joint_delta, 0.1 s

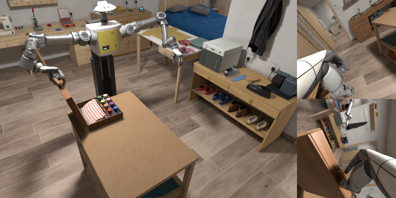R joints 52 98 -48 72 158 -69 -118, 608 -591 355, 65 15 -75, 2 98 21, 10, tips 16 32 134, 16 69 135, 7 47 80, -11 43 71. L joints 41 103 -68 122 42 -30 73, 564 497 193, 9 -6 -99, -99 -9 -9, 50, tips 13 -18 134, 25 -83 136, 7 -83 135, -11 -84 131. Torso joints 725. Base. Camera 1834 -769 1054, -65 48 -59, 58 82 2

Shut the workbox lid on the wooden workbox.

R499496500499498503499501t500499500i499500500m500500501r500500500 L500500500500500500500501t500500500i501500500m500499500 B500500500
